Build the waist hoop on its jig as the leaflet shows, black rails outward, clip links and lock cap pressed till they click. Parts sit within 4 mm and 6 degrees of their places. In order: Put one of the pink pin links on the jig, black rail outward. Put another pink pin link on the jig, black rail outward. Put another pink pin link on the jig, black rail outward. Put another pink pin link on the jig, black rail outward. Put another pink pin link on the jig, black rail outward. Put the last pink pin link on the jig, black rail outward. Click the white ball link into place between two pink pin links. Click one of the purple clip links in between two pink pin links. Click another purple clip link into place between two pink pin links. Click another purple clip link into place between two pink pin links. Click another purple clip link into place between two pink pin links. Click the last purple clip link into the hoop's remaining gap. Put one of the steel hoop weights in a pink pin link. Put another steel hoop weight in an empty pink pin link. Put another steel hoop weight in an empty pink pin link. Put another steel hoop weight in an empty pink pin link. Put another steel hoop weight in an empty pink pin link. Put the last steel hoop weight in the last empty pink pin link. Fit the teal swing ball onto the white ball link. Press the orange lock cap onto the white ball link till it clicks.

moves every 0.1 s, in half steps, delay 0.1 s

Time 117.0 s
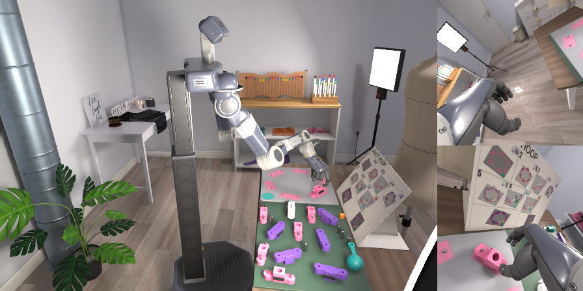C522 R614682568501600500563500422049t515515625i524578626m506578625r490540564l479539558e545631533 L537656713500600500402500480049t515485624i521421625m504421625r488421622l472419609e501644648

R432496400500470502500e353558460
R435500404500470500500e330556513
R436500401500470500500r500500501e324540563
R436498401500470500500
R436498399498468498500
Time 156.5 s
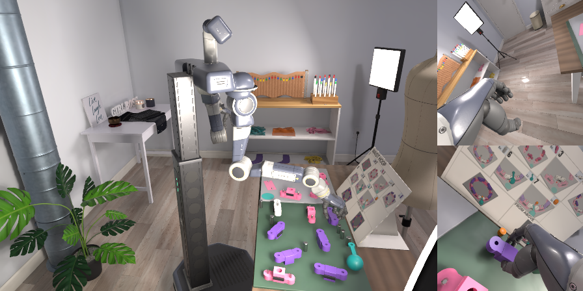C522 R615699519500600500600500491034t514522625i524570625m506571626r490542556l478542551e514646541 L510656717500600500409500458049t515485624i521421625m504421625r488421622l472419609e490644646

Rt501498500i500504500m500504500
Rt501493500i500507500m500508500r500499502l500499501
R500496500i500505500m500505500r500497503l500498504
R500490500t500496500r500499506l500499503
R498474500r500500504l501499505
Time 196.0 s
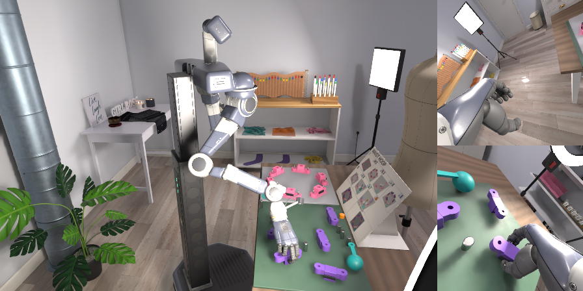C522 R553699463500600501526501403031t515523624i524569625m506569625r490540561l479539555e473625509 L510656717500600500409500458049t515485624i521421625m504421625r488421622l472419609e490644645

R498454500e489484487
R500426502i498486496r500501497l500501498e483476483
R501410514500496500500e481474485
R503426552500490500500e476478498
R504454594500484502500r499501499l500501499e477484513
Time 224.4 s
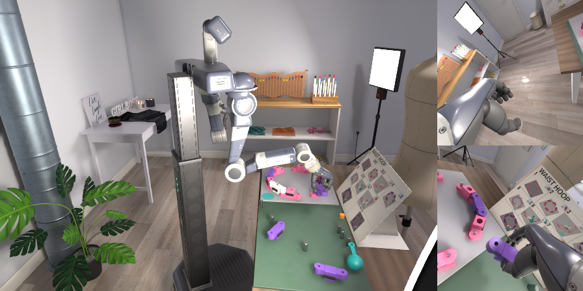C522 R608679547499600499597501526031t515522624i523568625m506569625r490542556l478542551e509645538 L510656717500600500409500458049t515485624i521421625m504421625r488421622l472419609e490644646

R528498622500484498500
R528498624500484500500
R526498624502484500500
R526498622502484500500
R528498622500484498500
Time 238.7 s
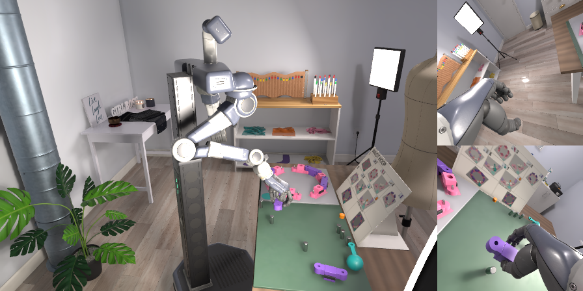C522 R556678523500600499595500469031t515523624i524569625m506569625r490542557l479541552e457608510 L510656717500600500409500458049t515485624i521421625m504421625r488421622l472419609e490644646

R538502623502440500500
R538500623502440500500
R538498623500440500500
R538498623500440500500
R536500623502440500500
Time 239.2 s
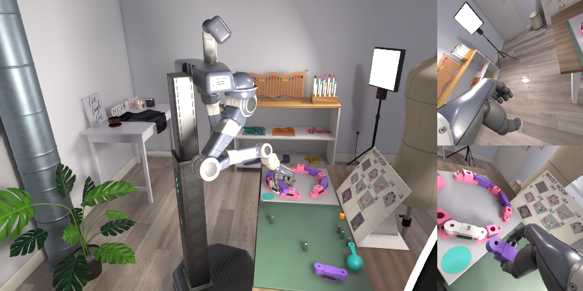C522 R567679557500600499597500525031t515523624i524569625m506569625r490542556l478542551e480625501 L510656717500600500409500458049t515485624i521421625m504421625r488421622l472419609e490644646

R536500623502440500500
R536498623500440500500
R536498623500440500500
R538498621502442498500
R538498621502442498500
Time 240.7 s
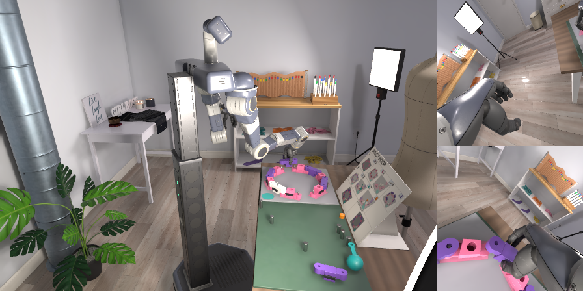C522 R593689641499600499491501600031t515523624i524569625m506569625r490542556l478542551e536635572 L510656717500600500409500458049t515485624i521421625m504421625r488421622l472419609e490645646

R498500498
hold
hold
hold
R498498496
R498496494
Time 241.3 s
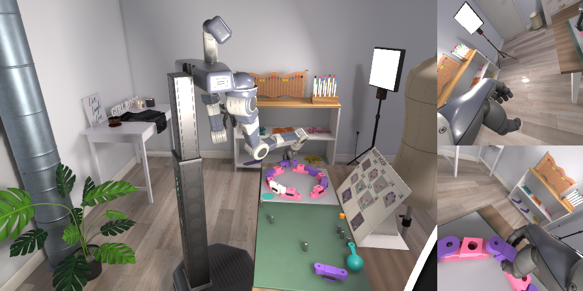C522 R593690641500600500491500600031t515523624i524569625m506569625r490542556l478542551e536635571 L510656717500600500409500458049t515485624i521421625m504421625r488421622l472419609e490645646

hold
R498498498
hold
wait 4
R498504498
R496508500502500500500
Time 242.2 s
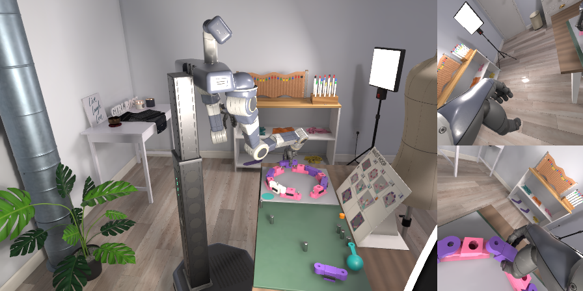C522 R593690640500600500491500600031t515523624i524569625m506569625r490542556l478542551e536635571 L510656717500600500409500458049t515485624i521421625m504421625r488421622l472419609e490645646

R496512500
R498514498
R500514498
R500512498
R498506498
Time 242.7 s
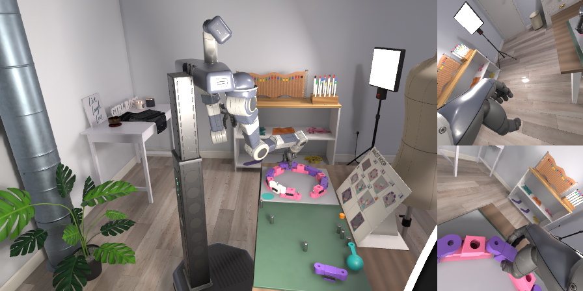C522 R592694640500600500491500600031t515523624i524569625m506569625r490542556l478542551e536635571 L510656717500600500409500458049t515485624i521421625m504421625r488421622l472419609e490645646

hold
hold
hold
R500504498t504539485i498480493m499482492r500501500
R500508498t505545479i497476491m499478490
R500510498t506547478i497474491m499476489
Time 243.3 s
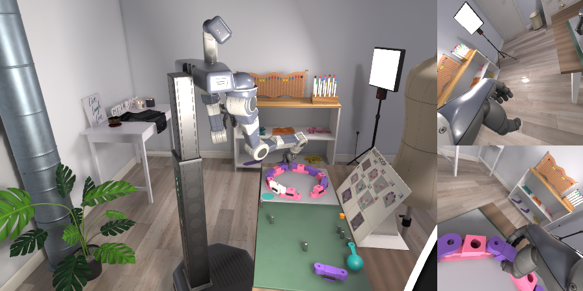C522 R592695641500600500491500600031t515523624i524569625m506569625r490542556l478542551e536635571 L510656717500600500409500458049t515485624i521421625m504421625r488421622l472419609e490645646

R498510496
R498516496
R498524496
R498532496
R498540496
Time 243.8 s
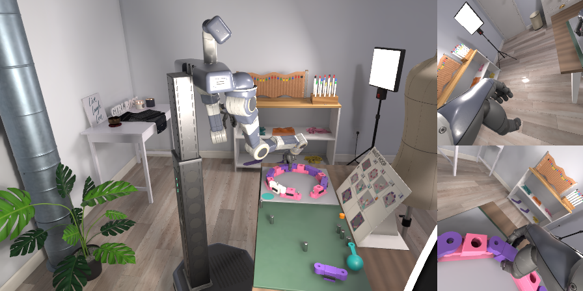C522 R593697641500600501491499600030t515523624i524568625m504568625r490543556l478542551e537635571 L510656717500600500409500458049t515485624i521421625m504421625r488421622l472419609e490644646

R496540494
hold
hold
R497528492t505549477m501479491
R497516492
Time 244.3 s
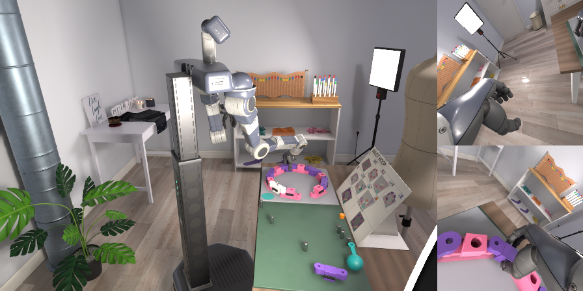C522 R593697641501600501491499600030t516522624i524567625m504567624r490543556l478542551e537634572 L509656717500600500409500458049t515485624i521421625m504421625r488421622l472419609e490644645

R497508492
R496500494
R496494494
R496490494
R496490496
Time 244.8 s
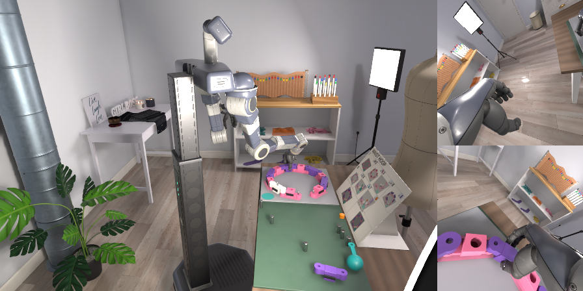C522 R593697641500600500491500600030t515522624i525567625m507567624r490543556l478542551e536635571 L510656717500600500409500458049t515485624i521421625m504421625r488421622l472419609e491645646

hold
hold
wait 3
R498502498t503527492i498487496m499488495
R498508498t501500500i500499500m500499500
Rt500499500i500501500m500501500
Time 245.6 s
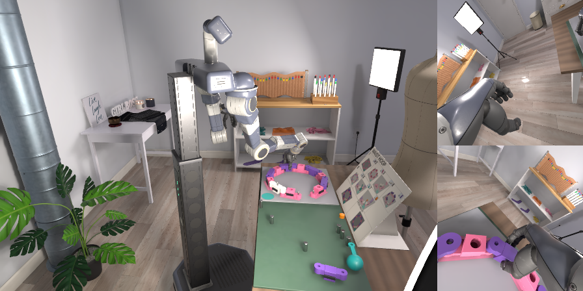C522 R593696641500600500491500600031t515522624i525567625m507568625r490543556l478542551e536635571 L510656717500600500409500458049t515485624i521421625m504421625r488421622l472419609e490645646

R498502496t500498500i500503500m500503500
Rt500498499i500504500m500504500
Rt500493499i500507500m500508500r500499502l500499501
R500496498t500493500i499509500m499510500r500500504l501497503
R500490498t500496500i499506500m499505500r500499504l501498505
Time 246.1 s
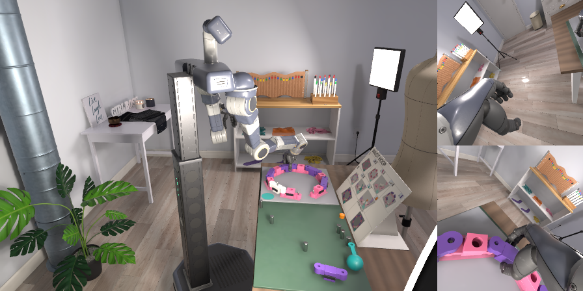C522 R592697640500600500491500600041t515517624i525573626m507574625r490543557l478542551e536635571 L510656717500600500409500458049t515485624i521421625m504421625r488421622l472419609e490645646

R498472498t500500501r500497504l500499503
R498452496500502500500t500502500r500498504l500500502
R497432478500510500500r500499505l500500502
R497426454500522500500
R493452415500542500500l500500502
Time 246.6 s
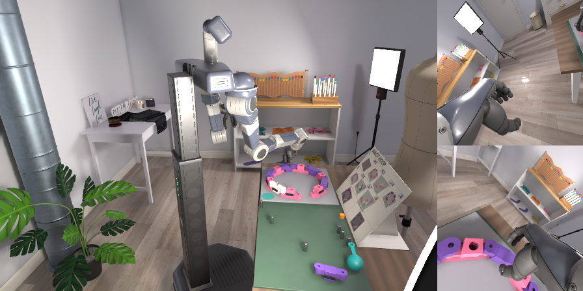C522 R593687639500600500495500600049t515515624i524579626m507579625r490540564l478539556e534637569 L510656717500600500409500458049t515485624i521421625m504421625r488421622l472419609e490645646

R493482383500560502500
R492498369500568502500l500500502
R492500367500568500500l501500502
R494500369500568500500
R494500369498568502500
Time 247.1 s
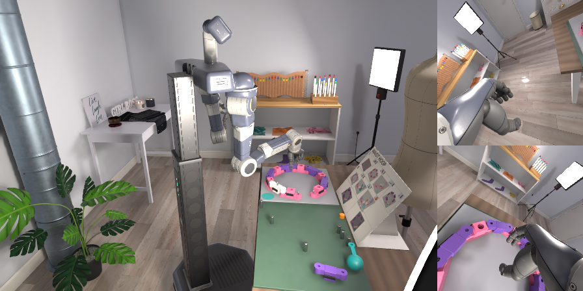C522 R591681609500600501546499589049t515515624i524579626m506579625r490540566l478539559e517645545 L510656717500600500409500458049t515485624i521421625m504421625r488421622l472419609e490645646

R494502369498568502500
R494502369500568500500e452480401
R492500371500566500500e453474413
R492500371500566500500
R492500371500568500500
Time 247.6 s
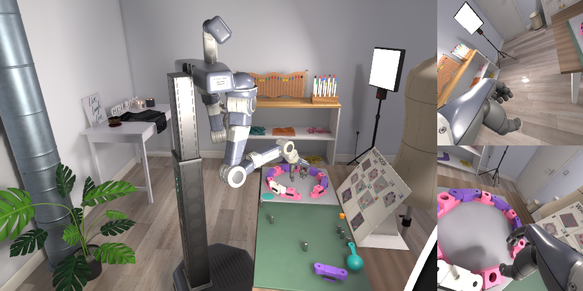C522 R589681574500600500590500544049t515515624i524579626m506579625r490540566l479539560e503642518 L510656717500600500409500458049t515485624i521421625m504421625r488421622l472419609e491644646

R494500371498568500500
R494500371498568502500
R492502371500568502500
R492502371500568500500e471492514
R492500369498568500500e483500523
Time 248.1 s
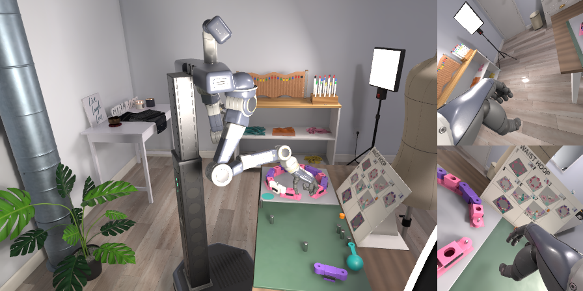C522 R588681539500600501598500482049t515515624i524579626m506579625r490540566l479539560e489636513 L510656717500600500409500458049t515485624i521421625m504421625r488421622l472419609e490644646

R492500371498568502500e496510536
R494500371500568502500e511518545
R494500371500568500500e529526552
R494500371498566500500
R494500371498566500500
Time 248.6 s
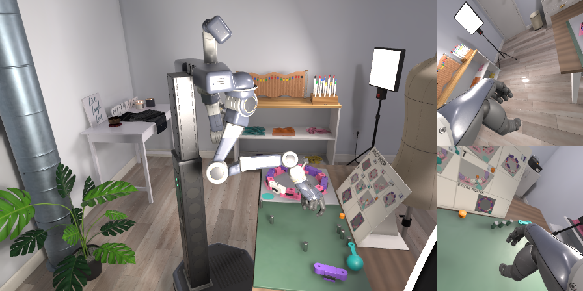C522 R586681504500600501567501426049t515515624i524579626m506579625r490540566l479539560e489639523 L510656717500600500409500458049t515485624i521421625m504421625r488421622l472419609e490644645

R494500371498568500500
R494500375498566502500
R493502383500562502500
R495502383500562500500
R496502377498566500500
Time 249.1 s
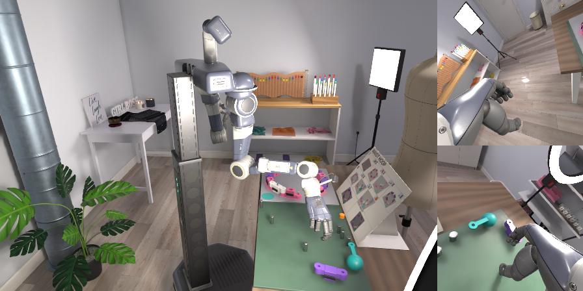C522 R584681469500600501511501401049t515515624i524579626m506579625r490540566l479539560e522645545 L510656717500600500409500458049t515485624i521421625m504421625r488421622l472419609e490644646

R496504381498560502500
R497510398498550502500
R498520432496534500500
R500528468496516500500
R501520490
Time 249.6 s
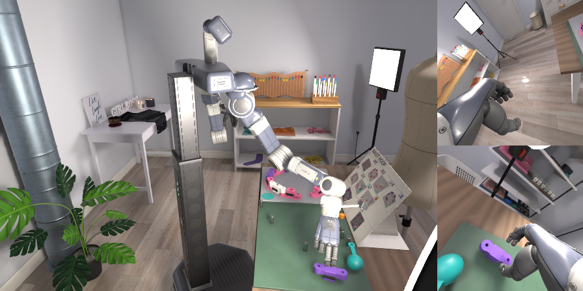C522 R583685442500600502462501408049t515515624i524579626m506579625r490540566l479539560e558633537 L510656717500600500409500458049t515485624i521421625m504421625r488421622l472419609e490644646

hold
R500500502
hold
hold
hold
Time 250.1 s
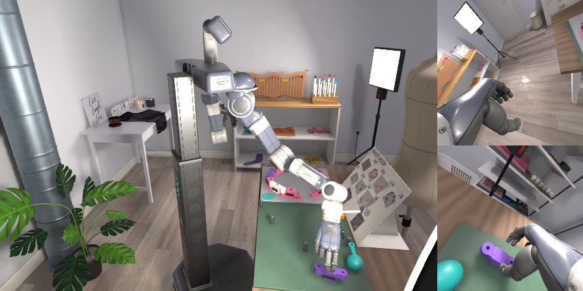C522 R583688441500600500460500408049t515515624i524579626m506579625r490540566l479539560e558633536 L510656717500600500409500458049t515485624i521421625m504421625r488421622l472419609e490644646

hold
R500498502
hold
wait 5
R498512500
R498524498
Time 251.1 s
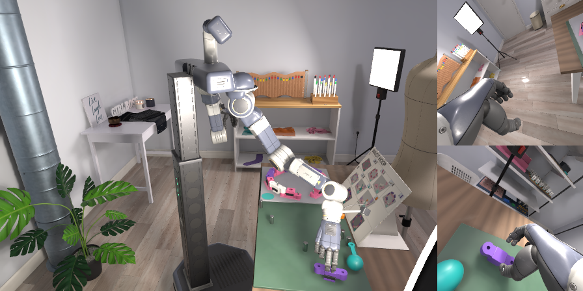C522 R583688441500600500461500408049t515515624i524579626m506579625r490540566l479539560e558633536 L510656717500600500409500458049t515485624i521421625m504421625r488421622l472419609e490644646

R498536498
R498540500
R498536500
R498526500
R498514500
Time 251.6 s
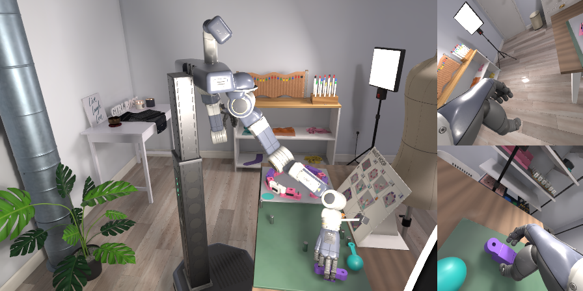C522 R583697441500600500461500408049t515515624i524579626m506579625r490540566l479539560e557634534 L510656717500600500409500458049t515485624i521421625m504421625r488421622l472419609e490644646

hold
R498498500
hold
Rt500504500i500495500m500496500
R498502500t500505500m500495500
R498504500i500494500m500495500
